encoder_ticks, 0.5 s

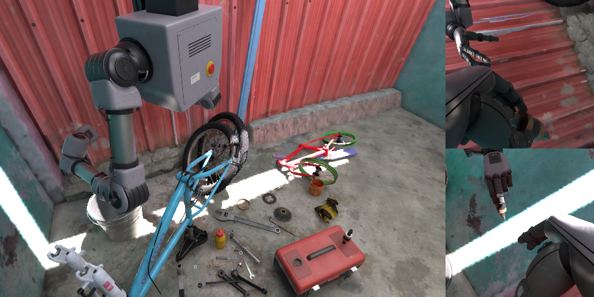R joints 0 15 100 -110 70 100, 441 -111 689, 31 32 -89, 23 89 40, 96, tips 15 -12 123, 26 105 124, 5 106 125, -16 106 122, -40 102 103. L joints -18 20 109 -110 42 50, 431 170 675, 86 0 -51, 1 100 0, 24, tips 15 -30 123, 22 -68 125, 5 -70 124, -12 -43 56, -28 -40 51. Torso joints 341. Base. Camera -494 633 1335, 35 -69 -64, -88 -47 1
2049,2219,3185,799,2845,3186,96,15,-12,123,26,105,124,5,106,125,-16,106,122,-40,102,103,1843,2270,3291,802,2525,2616,24,15,-30,123,22,-68,125,5,-70,124,-12,-43,56,-28,-40,51,341,0,0,2048

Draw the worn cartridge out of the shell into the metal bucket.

2049,2219,3185,800,2845,3186,96,15,-12,123,26,105,124,5,106,125,-16,106,122,-40,102,103,1867,2205,3113,784,2576,2565,9,17,-53,115,21,-58,123,5,-57,119,-12,-43,56,-28,-41,51,342,0,0,2048
